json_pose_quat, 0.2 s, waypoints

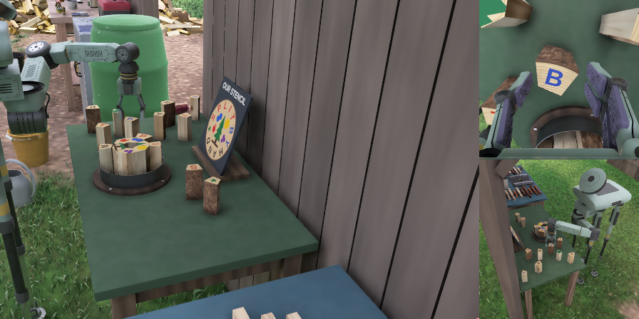R 595 110 125, 0 0 -100, 92 -39 0, 70. Base. Camera 232 -1570 775, 40 80 -44, 90 -43 4
{"arm": {"position": [0.595, 0.110, 0.125], "rotation": [0.002, 0.833, 0.554, -0.001], "gripper": 0.070}, "base": [0.000, 0.000, 0.000]}

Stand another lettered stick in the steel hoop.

{"arm": {"position": [0.595, 0.110, 0.113]}}
